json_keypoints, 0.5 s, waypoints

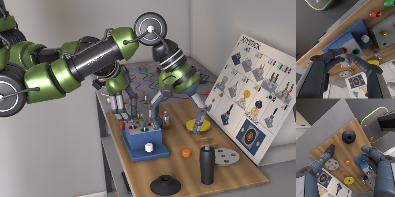R 519 -280 181, -7 4 -100, -86 50 7, 76, tips 0 -47 146, 12 46 147, -12 46 147. L 451 -30 109, 24 -9 -97, 65 75 9, 14, tips 0 16 145, 12 -15 146, -12 -15 146. Base. Camera 272 -1111 601, 20 91 -37, 97 -23 -6
{"right": {"points": [526.7, -283.8, 300.6, 560.5, -303.7, 177.3, 477.3, -255.3, 184.5], "thumb": [0.0, -47.3, 145.6], "index": [11.5, 46.2, 146.7], "middle": [-11.5, 46.3, 146.5]}, "left": {"points": [421.9, -19.2, 224.6, 462.2, -17.5, 110.3, 439.9, -43.0, 107.1], "thumb": [0.0, 16.4, 145.3], "index": [11.5, -14.5, 146.4], "middle": [-11.5, -15.1, 146.4]}, "base": [0.0, 0.0, 0.000]}

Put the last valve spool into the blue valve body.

{"right": {"points": [526.7, -283.4, 300.7, 560.6, -303.5, 177.5, 477.2, -254.7, 184.6], "thumb": [0.0, -47.6, 145.4], "index": [11.5, 46.6, 146.5], "middle": [-11.5, 46.4, 146.5]}, "left": {"points": [497.9, 176.2, 229.0, 539.3, 169.7, 115.3, 511.0, 150.6, 111.2], "thumb": [0.0, 16.7, 145.4], "index": [11.5, -14.4, 146.0], "middle": [-11.5, -15.3, 146.8]}, "base": [0.2, 0.0, 0.000]}
